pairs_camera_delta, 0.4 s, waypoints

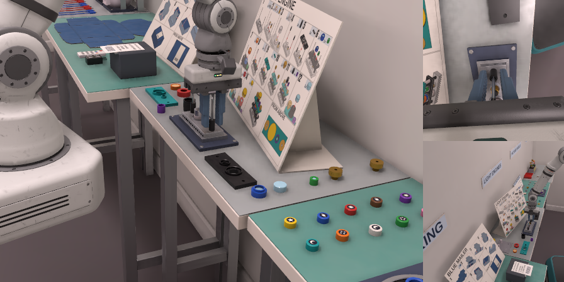R 1 -45 1111, -2 91 42, -92 15 -37, 21. Base. Camera 481, 2 -91 -42

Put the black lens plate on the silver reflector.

position x=+8 y=-6 z=-22 | base forward=+0 left=+0 turn_left=+0.0
